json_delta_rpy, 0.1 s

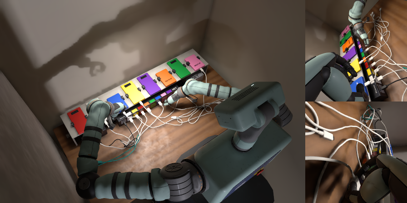R 506 -100 829, 46 6 -89, -1 100 6, 4, tips 16 30 90, 15 54 91, 5 38 53. L 473 228 1043, 9 2 -100, -26 97 0, 9, tips 15 -24 90, 14 -55 92, 5 -36 62. Base. Camera -86 446 2074, 44 -32 -84, -56 -83 2

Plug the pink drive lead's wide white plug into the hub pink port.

{"right": {"position": {"x": 1.5, "y": 0.6, "z": 0.3}, "grip": 0.00}, "left": {"grip": 0.11}}
